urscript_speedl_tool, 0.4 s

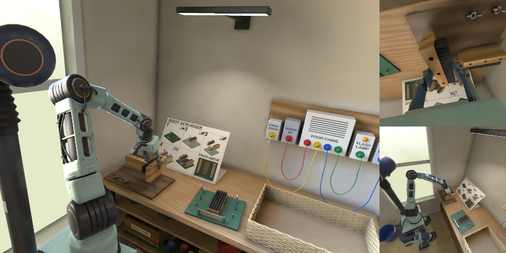R -138 574 1082, 17 90 39, -92 -1 40, 53. Base. Camera 1481, 2 32 95, 100 -8 0

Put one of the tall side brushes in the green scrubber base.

speedl(in_tool([-0.023, -0.209, -0.064, 0.00, 0.00, 0.00]), a=5)
rq_move(177)
set_base([0.000, 0.000, 0.000])
